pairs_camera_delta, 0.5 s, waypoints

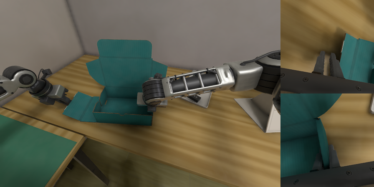R 52 51 527, 6 27 96, 100 3 -8, 10. L -347 43 539, 16 46 87, 99 -6 -15, 14. Base. Head -4 43. Camera 1242, 0 -73 -68

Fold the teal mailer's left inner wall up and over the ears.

R: position x=+0 y=+13 z=+13 rotation rx=+0.3 ry=+0.6 rz=-0.7 grip=-1 | L: position x=+42 y=-36 z=-34 rotation rx=+0.1 ry=+0.0 rz=+0.1 | base forward=+0 left=+0 turn_left=+0.0
